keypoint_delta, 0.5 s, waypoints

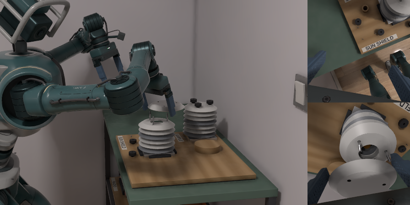R 17 407 1476, 23 94 25, -75 1 66, 107. L -146 342 1676, 34 94 -4, -42 11 -90, 110. Base. Camera 582, 0 25 97, 100 0 0

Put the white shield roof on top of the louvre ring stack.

R462513503488501490525499497 L501500500 B500499500
